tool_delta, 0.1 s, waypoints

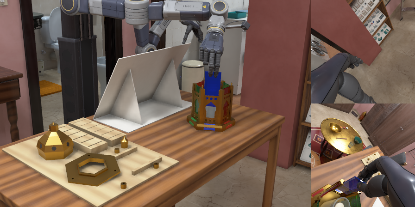R 205 340 1312, -8 99 -7, -22 -9 -97, 0, tips 16 41 124, 24 53 125, 7 54 125, -10 43 56, -22 42 51. L 213 383 2181, 0 100 0, -88 0 -47, 96, tips 15 12 123, 21 -106 124, 4 -106 125, -13 -107 122, -28 -104 102. Base. Camera 553, 0 33 94, 100 -1 0

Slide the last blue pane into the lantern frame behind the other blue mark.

R503495543500501501500t503517493i497492497m499493497r500499500l501499501 L500500500501499501500 B500500500
